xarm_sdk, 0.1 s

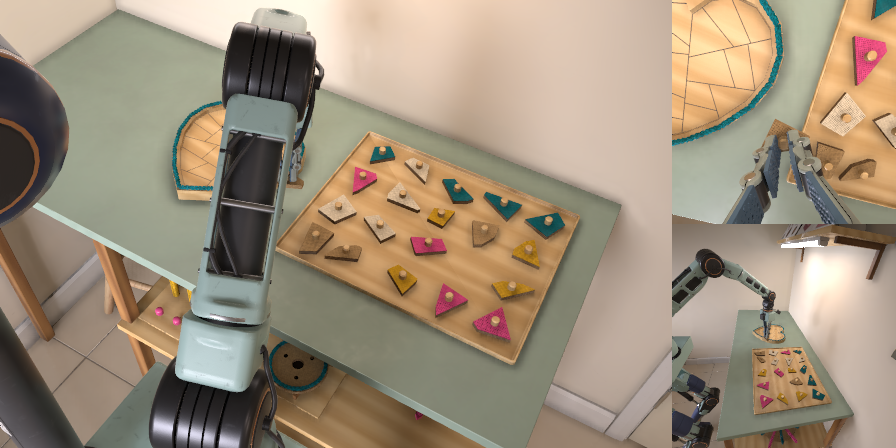R 545 243 104, 0 -1 -100, 52 -85 1, 12. Base. Camera -196 -251 974, 58 30 -75, 50 -87 4
arm.set_servo_cartesian([544.5, 242.8, 104.4, 179.5, 0.5, 31.5])
arm.set_gripper_position(76)
base.move(0.0, 0.0, 0.0)

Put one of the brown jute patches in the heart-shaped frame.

arm.set_servo_cartesian([535.6, 308.2, 104.5, 179.8, 0.1, 37.9])
arm.set_gripper_position(0)
